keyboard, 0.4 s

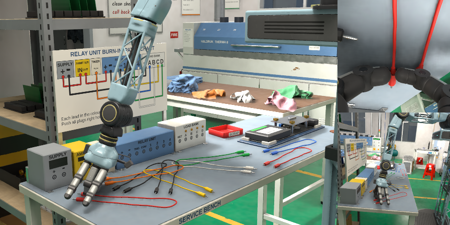R -265 563 1372, -33 93 -13, -17 -19 -97, 5, tips 0 -16 158, 30 123 158, 0 12 161, -30 123 158. Base. Camera 571, 0 21 98, 100 1 0

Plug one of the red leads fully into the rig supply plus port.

> r2 x5 thumb 0 -1 -1 index 0 -5 4 middle 0 -1 -2 ring 0 -5 4
